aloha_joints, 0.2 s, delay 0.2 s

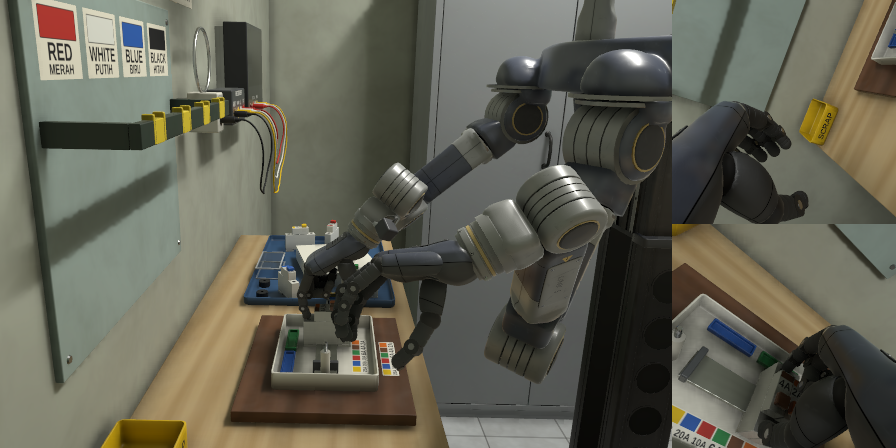R joints -8 53 -66 85 12 -96 73, 467 105 90, 0 0 -100, 100 -2 0, 36, tips 15 12 124, 15 82 125, 6 44 74, -10 40 66, -22 39 59. L joints 28 26 32 118 39 -106 -73, 415 424 197, 42 27 -86, -84 48 -26, 46, tips 15 -16 124, 21 -77 125, 4 -78 125, -12 -78 122, -27 -80 109. Torso joints 594. Base. Camera 468 980 483, -1 -96 -26, -100 1 2
[0.492, 0.447, 0.555, 2.060, 0.687, -1.850, -1.273, 0.48, 0.015, -0.016, 0.124, 0.021, -0.077, 0.125, 0.004, -0.078, 0.125, -0.012, -0.078, 0.122, -0.027, -0.080, 0.109, -0.147, 0.919, -1.156, 1.482, 0.216, -1.683, 1.279, 0.38, 0.015, 0.012, 0.124, 0.015, 0.082, 0.125, 0.006, 0.044, 0.074, -0.010, 0.040, 0.066, -0.022, 0.039, 0.059, 0.594, 0.000, 0.000, 0.000]

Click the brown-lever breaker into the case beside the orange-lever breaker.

[0.492, 0.447, 0.555, 2.060, 0.687, -1.850, -1.273, 0.48, 0.015, -0.016, 0.124, 0.021, -0.077, 0.126, 0.004, -0.077, 0.125, -0.012, -0.079, 0.122, -0.027, -0.080, 0.109, -0.147, 0.919, -1.156, 1.482, 0.217, -1.683, 1.279, 0.28, 0.015, 0.018, 0.124, 0.015, 0.074, 0.125, 0.006, 0.043, 0.073, -0.010, 0.040, 0.066, -0.021, 0.039, 0.059, 0.594, 0.000, 0.000, 0.000]
